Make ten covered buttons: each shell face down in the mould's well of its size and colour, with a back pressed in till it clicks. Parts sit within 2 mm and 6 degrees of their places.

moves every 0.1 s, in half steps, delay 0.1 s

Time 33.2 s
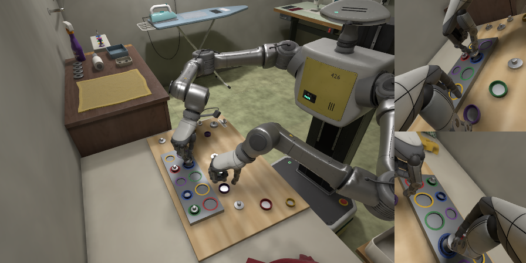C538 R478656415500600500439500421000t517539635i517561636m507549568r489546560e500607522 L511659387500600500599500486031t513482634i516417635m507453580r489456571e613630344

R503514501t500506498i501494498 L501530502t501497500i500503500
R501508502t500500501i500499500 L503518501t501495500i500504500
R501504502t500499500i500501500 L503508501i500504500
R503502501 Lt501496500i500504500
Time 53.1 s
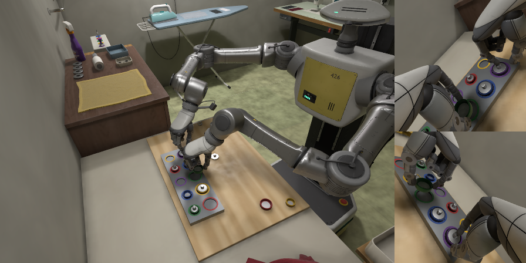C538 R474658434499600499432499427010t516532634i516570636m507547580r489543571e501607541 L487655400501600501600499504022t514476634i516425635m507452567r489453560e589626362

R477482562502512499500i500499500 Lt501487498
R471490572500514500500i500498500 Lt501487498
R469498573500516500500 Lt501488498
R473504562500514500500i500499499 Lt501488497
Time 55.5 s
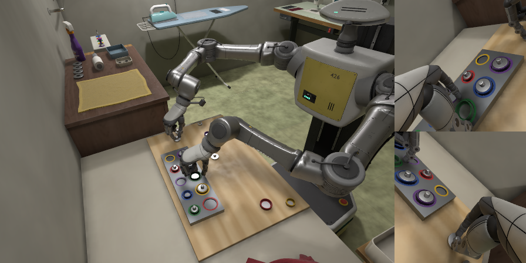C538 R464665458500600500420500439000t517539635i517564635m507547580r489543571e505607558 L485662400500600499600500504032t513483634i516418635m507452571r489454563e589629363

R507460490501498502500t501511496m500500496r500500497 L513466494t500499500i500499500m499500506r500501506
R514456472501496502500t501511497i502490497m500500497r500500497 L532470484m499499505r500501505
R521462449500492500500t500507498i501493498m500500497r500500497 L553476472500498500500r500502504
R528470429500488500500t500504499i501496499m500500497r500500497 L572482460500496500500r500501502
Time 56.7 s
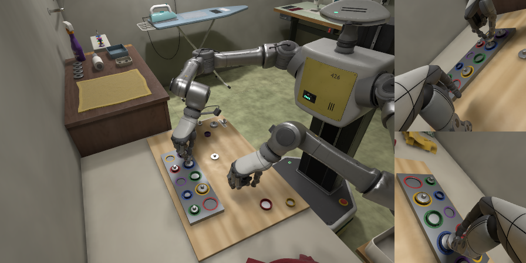C538 R480654414499600500439500421000t517540634i518564635m507547572r489545563e500606524 L528654376499600499599501511032t513482634i516416635m506453580r489457571e626629338

R527498431500488500500t500509498i501491498m500501497r500501498 L574506461
R521500449498492501500t501510497i502491497 L555510471
R513502470498494501500t500509497i501492497m500500498r500501498 L535510485
Rt500505498i501495498r500501499 L515504495
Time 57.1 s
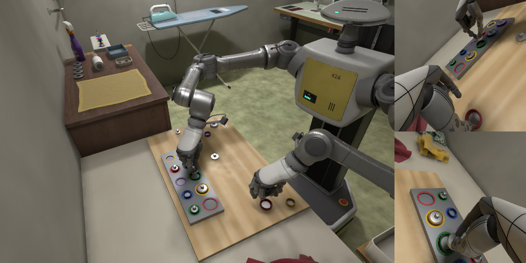C538 R485655400500600501445500416000t517540634i517563635m507548569r489546561e501607509 L543656368500600500599501512032t513482634i516416635m506453580r489457571e644627333

Rt500504499i500496499m500500501r500500501
Rt500504499m500499502r500499502
Rt500504499m499499503r500499503
R501498502t500504499
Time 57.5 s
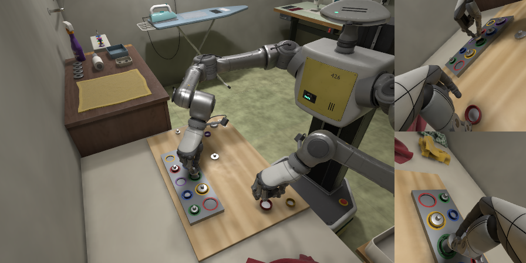C538 R485655400499600500446500416000t517540634i517564635m507548570r489546562e501608508 L544656368500600500599500512032t513482634i516416635m506453580r489457571e647627333

hold
L499498503
R500498504
hold
R501498502
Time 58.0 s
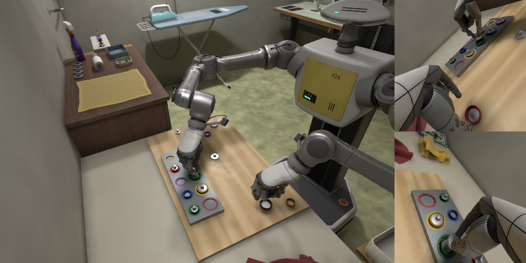C538 R485655400499600500446500416000t517539634i517564635m507547571r489545564e501608508 L543656368500600500599500512032t513482634i516416635m506453580r489457571e646627333

Rt500505499m500500501
R501500502t500505499
R503510503t500505499
R505520502497500499500t500504498
R505522502t500504498
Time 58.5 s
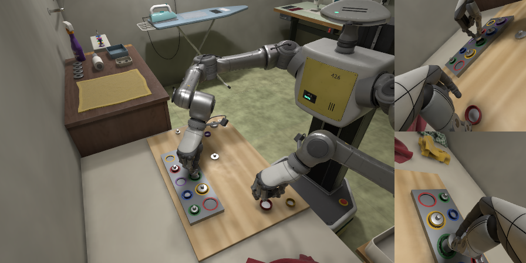C538 R485656400499600500446500416000t517540635i517564635m507547572r489545564e501608508 L543656368500600500599500512032t513482634i516416635m506453580r489457571e646627333

R503518503t500503499i501496499
R501512502t500501500i500499500
R501506502t500500501i500501500
R501502502
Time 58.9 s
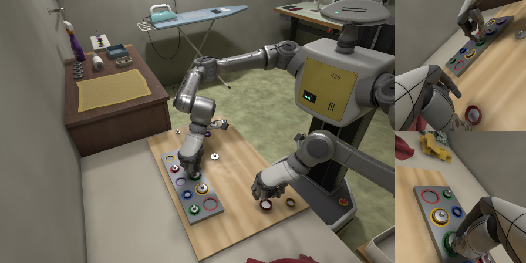C538 R485660400500600499446499416000t517539634i517564635m507547572r489545564e501611509 L543656368500600500599500512032t513482634i516416635m506453580r489457571e646627333

Rt500499500i500501500
Ri500501500
Rt499497499i499503500
R502496504t499494500i499505500m500500502r500499502
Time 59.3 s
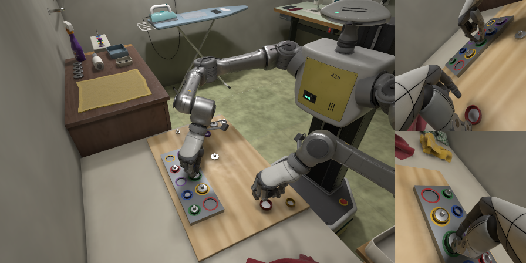C538 R485661400500600499446499416002t516538635i517565636m507547572r489545564e501611509 L543656368500600500599500512032t513482634i516416635m506453580r489457571e646627333

R502492504t499495500i499504500m500499504r500499505
R503482501i500501500m500500506r500499505
R503476503m500500505r500499505
R509482516m500500502
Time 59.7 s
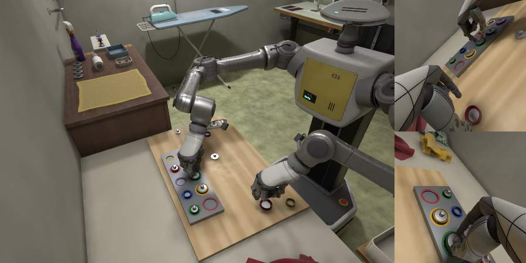C538 R485659400500600499446499416009t516533635i516569636m507547576r489544568e501610509 L543656368500600500599500512032t513482634i516416635m506453580r489457571e646627333

R515494528m500500502
R510506524r500500501
R500516511
R495528504
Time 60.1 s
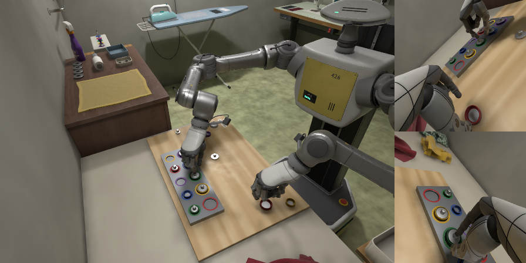C538 R487658404500600499446499416009t516533635i517568635m507547579r489544571e500609513 L543656368500600500599500512032t513482634i516416635m506453580r489457571e646627333

R494542507i499501500
R495542509i499503501
R497536508i499505502 L496500502500498500500
R501512506
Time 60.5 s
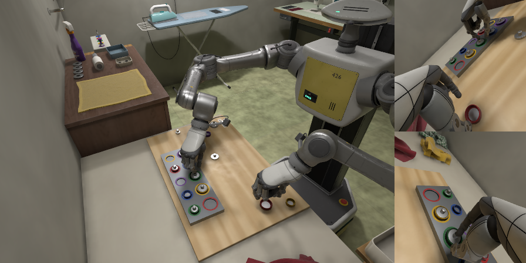C538 R487659403499600496446496416007t516533635i517565634m507547580r489544571e500611513 L544656368500600500599500512032t513482634i516416635m506453580r489457571e646627333

R505488507507502497500t500498500i498509503
R509480520505504498500t499494500i498513502
R511476541502504499500t499491499i499515500
R516478565500508500500i500507499
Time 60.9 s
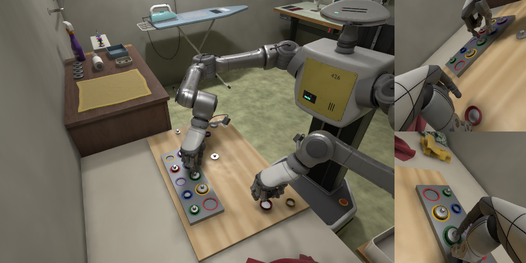C538 R487657405500600499445499416013t515531635i516573636m507547580r489544571e500609514 L543657368500600500599500513032t513482634i516416635m506453580r489457571e646628333

R518486581500510500500t499495500i500501499e497494567 Le498502501
R518494590502510499500e498498575
R518498595502512499500i500498500
R518500599502512499500 L501500502
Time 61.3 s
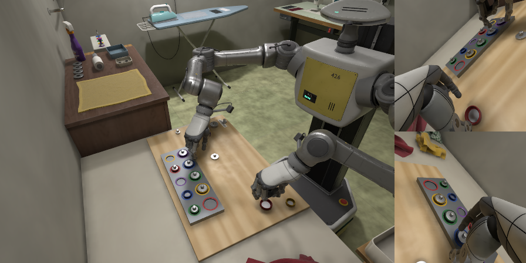C538 R491654421500600499440499420024t514523634i516579635m507547580r489544571e500606530 L543656368500600500599500513032t513482634i516416635m506453580r489457571e646627333

R520500600502512499500
R519498599501512497500
R519498597501512497500
R519500592502512499500
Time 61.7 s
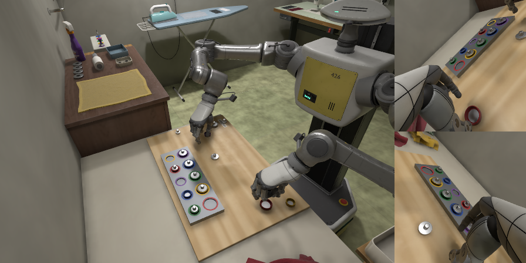C538 R495654443499600499432499426024t514522634i516579636m507547580r489544571e503603549 L543656368500600500599500513032t513482634i516416635m506453580r489457571e646627333

R517504582502512499500
R513508564502508499500
R509510544502506499500
R506506524
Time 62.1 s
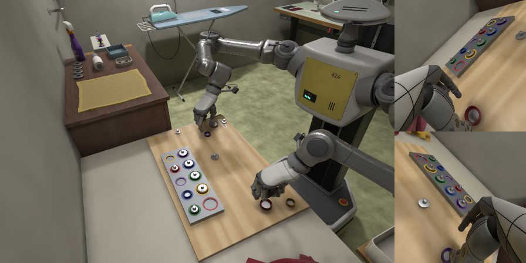C538 R498655460499600499427499432024t514522634i516579636m507547580r489544571e509600565 L543656368500600500599500513032t513482634i516416635m506453580r489457571e646627333

hold
hold
hold
hold
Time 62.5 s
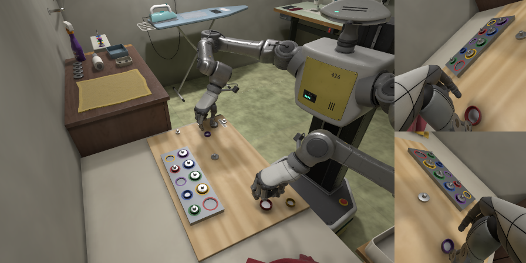C538 R499656463500600500426499433024t514522634i516579636m507547580r489544571e510599568 L543656368500600500599500513032t513482634i516416635m506453580r489457571e646627333

R500520500 L503518501
R500540500499498498500 L503538503500502500500
R502542499 L501544502
R503534501500500500500t500503500i500498500 L501536502t500499500i500502500
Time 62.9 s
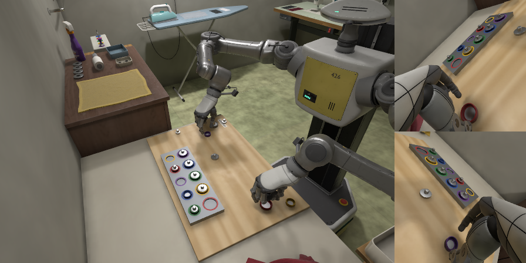C538 R498662463501600500426500433024t514522634i516579636m507547580r489544571e510602568 L543662369500600500599500512032t513482634i516416635m506453580r489457571e647630333

R503524501t501506500i500494500 L503524501t500496500i500505500
R503514501 L503512501
Rt501505500i500494500 L503506501t500496500i500505500
Rt501505500i500494500 Lt500497500i500505500
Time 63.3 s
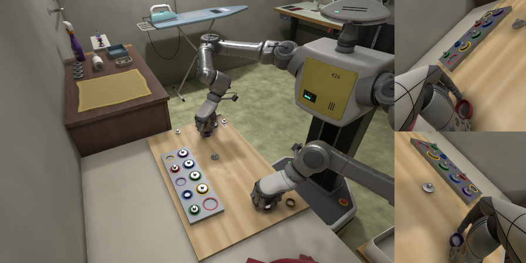C538 R499667463500600500426500433016t515528634i516574636m507547580r489544571e509604567 L543667369500600500599500512027t514479634i516420635m506453580r489457571e648634334

Rt501505500i500494500 Lt500497500i500505500
Rt500502499i500497499 Lt501497500i500505500
Rt500506498i501493498m500500499r500500498 Lt500501500i500501500
Rt501511497i502489497m500500496r500500497 L503496501t500496499i500504499
R503484501t501512497i502489497r500500497 L503482501t500492498i501508498m500500497r500500497
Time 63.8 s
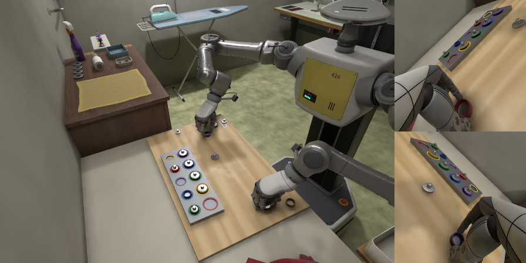C538 R499667463500600500426500433014t515529634i516571636m507547580r489544571e509605567 L543667369500600500599500512023t514477634i516423636m506453580r489457571e648634334

R501466497t501513497i502488497r500500497 L500466500t501488498i501511498
R495454483500498500500t501512497m500500497r500500497 L489454500t500489498m500500497r500500497
R486450463t501512497m500500497r500500497 L477450502t500489498i501511498m500500497r500500497
R477458438500496500500t501512497m500500497r500500497 L461460500500502500500t500489498m500500497r500500497
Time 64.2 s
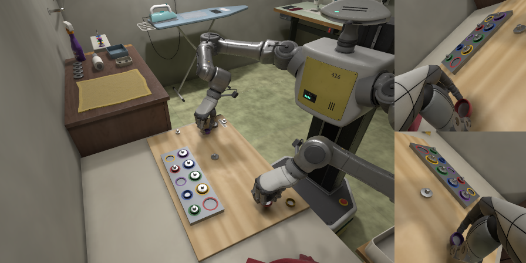C538 R498661462500600500426500432013t515530634i517571635m507547576r489544567e509602566 L542661369500600500599500512021t514476634i516425635m506453577r489457568e646631334

R472472421500494500500t501512497m500500497r500501497 L448472501500504500500t500489498m500500497r500500497
R468484412500494500500 L442484502500504500500t500489498m500500497r500499497
R466492408499494503500t501512497m500500497r500501497 L442492502t500489498m500500497r500499497
R468496407499492503500 L442496502499504503500t500489498m500500497r500499497
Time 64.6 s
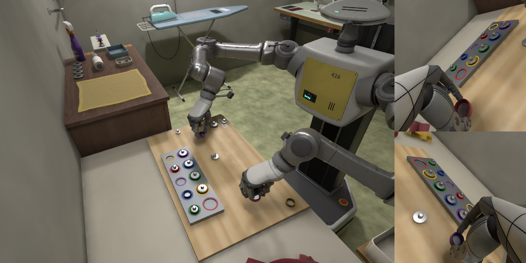C538 R492654445501600500429501430013t515530634i517571636m507547572r489545563e503603551 L531654369501600500600499510021t514476634i516425635m507453573r489456565e635628335

R467500405498492501500t501512497m500501497r500501498 L440498502t500489498m500500497
R465500406498494501500 L440498502501502502500t500489498m500500497r500499498
R465500406499494503500 L440498502500504500500t500489498m500499498
R465498406497494503500 L440498502498504501500t500489498m500499498r500499499e446492522
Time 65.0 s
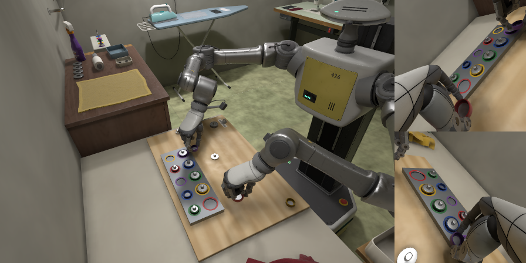C538 R484654425502600501433502426013t515530634i517571636m507548568r489546561e500606531 L518654369500600500600500508021t514476634i516425635m507453569r489455562e623628339

R466498408497494503500 L441498504499504503500t500489498r500499499e449492523
R468498413497494503500 L444496503t500489498
R470498422499494503500 L451498502499502503500t500489498
R478502440498496501500 L461500502t500489498
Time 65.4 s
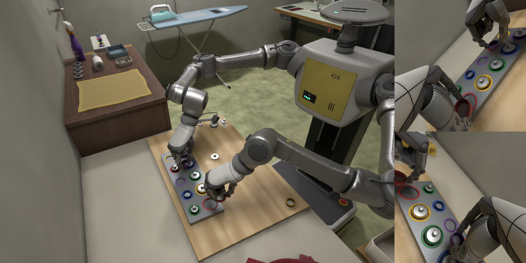C538 R476654404501600501437501422013t515530634i517571636m507548568r489546561e501608510 L504654369501600500600499505021t514476634i516425635m507452568r489454560e612625344

R486502458496496502500 L474500501t500489498
R491500480497498503500 L488500503t500489498
Lt500489498
Lt500489498
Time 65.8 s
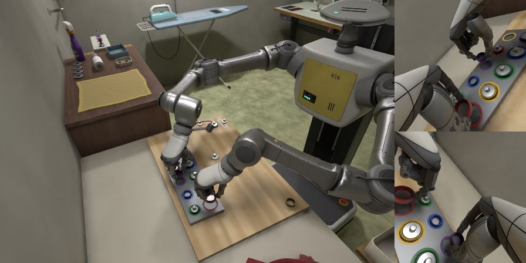C538 R472655394501600500439501421013t515530634i517571636m507548568r489546561e503609500 L498655370500600500600500504021t514476634i516425635m507452567r489454560e607625347

Lt500489498
R503502503 L501500502t500489498
R503518503 L501514502t500489498
R502532505 L501530502t500489498
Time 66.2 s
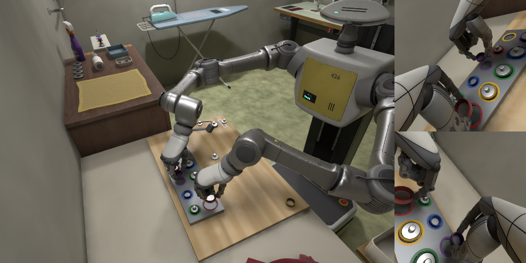C538 R472655394500600500439500421013t515530634i517571636m507548568r489546561e503609500 L498655370500600500600500504021t514476634i516425635m507452567r489454560e607625347

R503534503 L501534502t500489498
R503526501t501509498i500491498r500501500 L502526504500502500500t500492499i501508498
R503516501t500503499i500497499r500501500 L503516503t500497500i500503500
Rt500499500i501500500r500499500 L503506501500500500500t500501500i500499500
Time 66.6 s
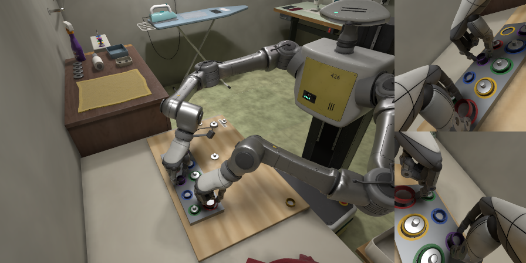C538 R472662394500600500439500421013t515530634i517571636m507548568r489546561e503612500 L498662370500600500600500504022t514476634i516425635m507452567r489454560e607629348

Ri501501500r500499500
R501500502 Lt500501500i500499500
Rt500499500i500501500 Li500499500
Rt500497500i500504500 Lt499503500i500497500
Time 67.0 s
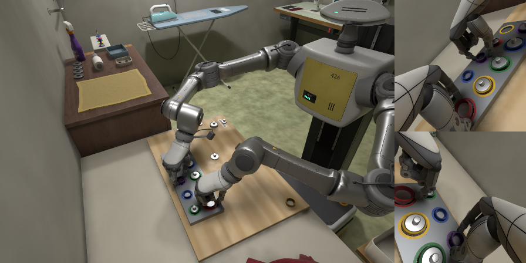C538 R472663394500600500439500421015t515528634i517572636m507548568r489545561e503613501 L498663370500600500600500504024t514478634i516423635m507452567r489454560e607630348

R501496502t499495500i500507500m500499504r500499503 L501496502t499504500i500496500
R503492501t499495500i499508500m500500506r500499506 L501490502i500495500m500501503r500501503
R503478501t500498500m500500506r500499506 L503478501t500501500i500497500m500502507r500501506
R502466505t500504500i499498500m500500509r500499508 L503468503t500497500i500503500m500501512r500503511
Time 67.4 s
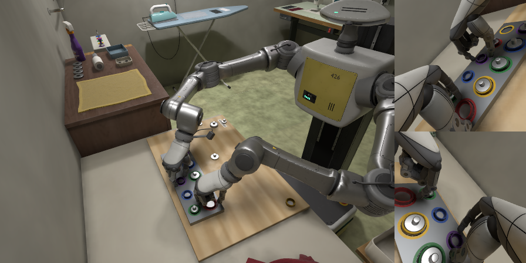C538 R472662394500600500439500421022t514524634i517578635m507547571r489544563e503613501 L498662370500600500600500504030t513481634i516419636m507452568r489454561e607629348

R501466522500502500500t501506500i500495500 L505468515t501493500i500508500
R497474543500504500500t501506500i500495500 L506472533t501490500i500511500r500501505
R493480569500506500500t501505500i500495500 L506478552t502490500i500506500
R491484589500510500500i500495500 L508484568t501497500i500505500
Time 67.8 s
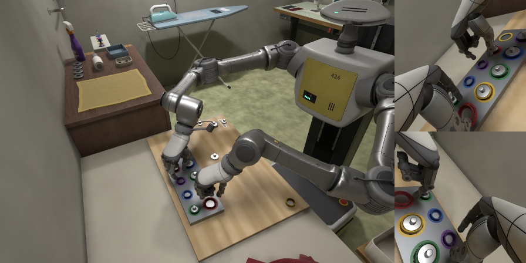C538 R472656399500600500438500422017t515528634i516575635m507547580r489543571e502609505 L498656373500600500600500504020t514475634i516425636m507453579r489457571e606627348

R490490601500510500500t500503499i500496499m500500499 L510492577t500497500
R489496605500510500500t500499500i500499500m499500500 L511496578i501505499
R489500605501510497500t500501500i500498500 L511498578t500493499i501509498m500500498r500500498e476504519
R489500605501510497500t500504499i500495499m500500499r500500499 L512500576t500499500i500501500m500500501r500500501e474502520
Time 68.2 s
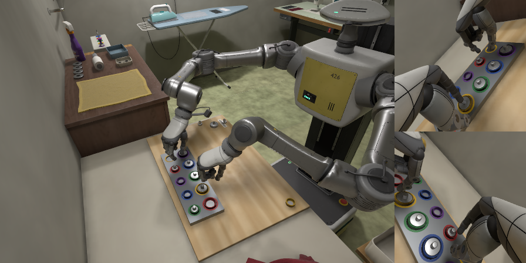C538 R469654420499600499432499426011t516532634i517571635m507547580r489543571e500607525 L500654389500600500600500504013t515470634i517429636m507453580r489457571e602628351

R489500605502512499500t500500501i500499500m500500501r499500500 L512498578m500500501r500500501
R491498604502512499500t500499500r500500501 L512498578r500500501
R491498604502510499500m500500501r500500501 L511498578
R491498603502510499500t500499500 L510498577
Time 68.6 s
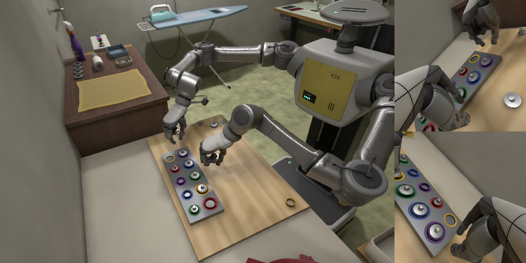C538 R467654443499600499426499432010t516532634i517569635m507547580r489543571e502605546 L502654406500600500600500504011t515469634i517431636m507453580r489457572e597629356

R491500598501510497500 L512500571
R491502589501508497500 L511504565
R495506568500506500500 L508506549
R498510545500506500500 L506508534
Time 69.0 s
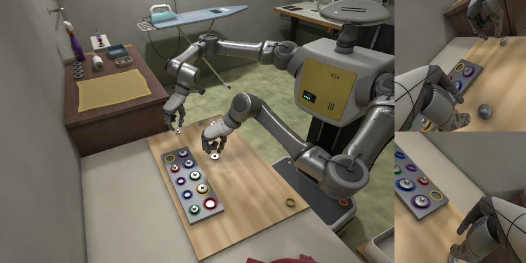C538 R464655464500600499422500438011t515531634i517570635m507547580r489543572e508602564 L504655422500600500600500504011t515469634i517431636m507453580r489457571e590630362

R501506522 L505506515
R501500506 L503502503
hold
hold
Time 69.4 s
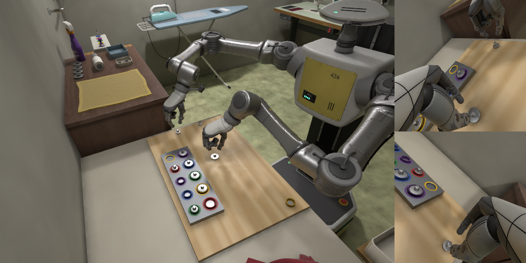C538 R464656471500600499420500440011t515531634i517570635m507547580r489543572e510602569 L505656427500600500600500504011t515469634i517431636m507453580r489457571e589632365

hold
hold
R504498498
hold
L504498498
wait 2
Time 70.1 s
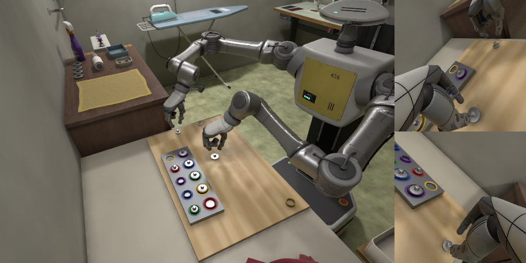C538 R464656471500600499420500440011t515531634i517570635m507547580r489543572e510602569 L505656427500600500600500504011t515469634i517431636m507453580r489457571e589632365

hold
R504514498 L503516501
R504530498503498501500 L501532502502500499500
R502532499 L501534502
R501526497t500502500i499499500 L503528501t500498500i500502500
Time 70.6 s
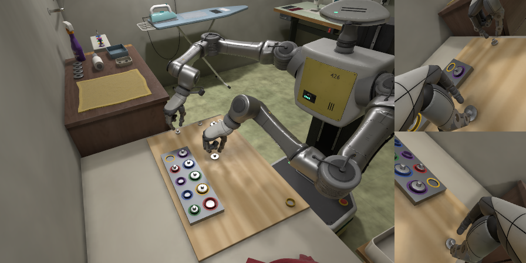C538 R464661471500600501421500439011t515531634i517570635m507547580r489543572e510603569 L505661427501600500600499504011t515469634i517431636m507453580r489457571e589634365

R504518498t501505500i500496500 L504520500t501495500i500505500
R504510500i500495500 L504512498i500506500
Rt501505500i501495500 L502504499t501496500i501506500
Rt501504500i501495500 Lt501496500i501506500
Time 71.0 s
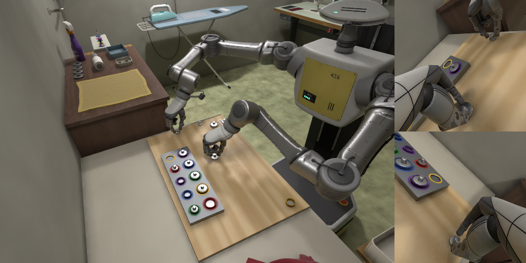C538 R464665470500600501421500439005t516536634i517566635m507547580r489543572e510605569 L505665427500600501600500504004t516465634i517436636m507453580r489457571e590637365

R502498499t501504500i501495500 Li500501500
Rt500504500i500495500 Lt500499500i500503499
Rt500502499i500498499r500500499 Lt500495498i501508497m500500498r500500499
R502496499t501506498i501494498m500500498r500500498 L502496499t500494498m500500496r500500497
